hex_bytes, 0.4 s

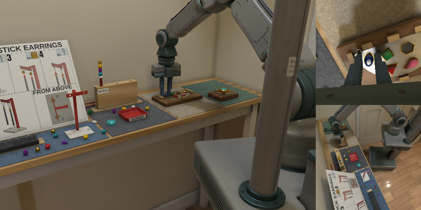R 35 421 1207, -1 100 1, 95 1 32, 19. Camera 455, 0 37 93, 100 -1 0

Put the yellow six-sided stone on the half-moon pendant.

7EE7BE70E7FC81F80EBB3
